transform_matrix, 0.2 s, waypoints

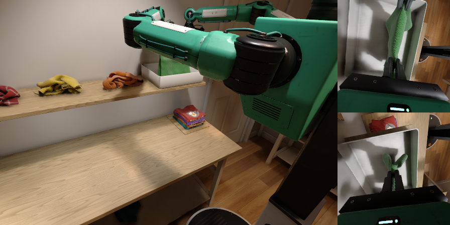R 709 -95 548, -9 12 -99, -99 6 10, 7. L 718 45 545, -12 -29 -95, -99 7 11, 9. Base. Camera -134 636 757, 69 -52 -51, -57 -82 7
right matrix: -0.076 -0.993 -0.095 0.709 -0.991 0.065 0.118 -0.095 -0.111 0.103 -0.989 0.548; gripper: 0.007
left matrix: -0.034 -0.992 -0.123 0.718 -0.955 0.069 -0.288 0.045 0.294 0.107 -0.950 0.545; gripper: 0.009
base: 0.000 0.000 0.000

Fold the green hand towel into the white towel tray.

right matrix: -0.058 -0.996 0.068 0.717 -0.992 0.065 0.108 -0.096 -0.112 -0.061 -0.992 0.548; gripper: 0.005
left matrix: -0.086 -0.996 0.036 0.726 -0.950 0.071 -0.303 0.045 0.299 -0.060 -0.952 0.545; gripper: 0.005
